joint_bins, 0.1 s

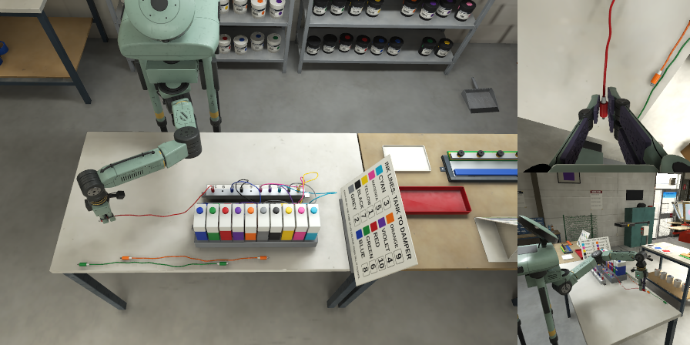R joints -20 111 85 79 -110 -94 9, 763 -229 119, 3 -8 -100, 94 35 0, 12. Torso joints 610. Base. Camera 1354 285 1434, -51 4 -86, 4 100 3

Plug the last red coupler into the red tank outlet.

128 129 127 126 128 126 129 0 128 128 128 128
